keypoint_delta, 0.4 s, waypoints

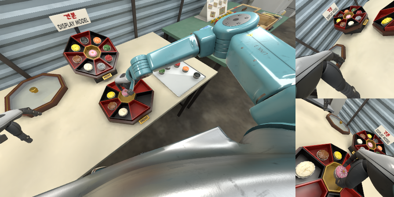R -120 445 332, 0 100 0, -86 0 50, 25, tips 15 19 124, 15 74 125, 6 44 63. L -482 427 136, 0 100 0, 27 0 -96, 96, tips 15 12 123, 21 -105 124, 4 -105 125. Base. Head -19 57. Camera 530, 0 84 54, 100 0 0

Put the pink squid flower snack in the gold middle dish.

R500519500487500507513500492t500510498i501490498m500500500 L500500500t500500500i500499500m500500500 E501500
